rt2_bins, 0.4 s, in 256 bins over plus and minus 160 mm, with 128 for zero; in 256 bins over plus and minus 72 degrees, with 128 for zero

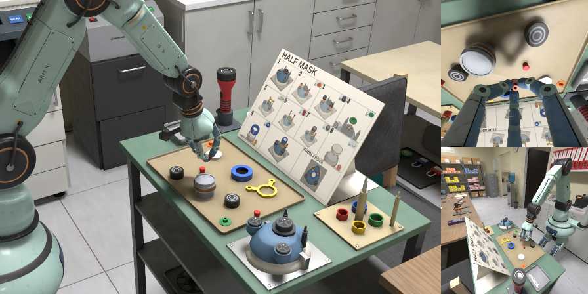R 486 38 83, 29 2 -96, 58 79 19, 11, tips 0 -11 147, 13 7 148, -13 7 147. Base. Camera -190 -1086 896, 46 72 -52, 85 -52 3

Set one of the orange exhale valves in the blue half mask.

0 118 58 148 120 118 132 255 128 128 128 128 128 128 128 128 128 128 128 128
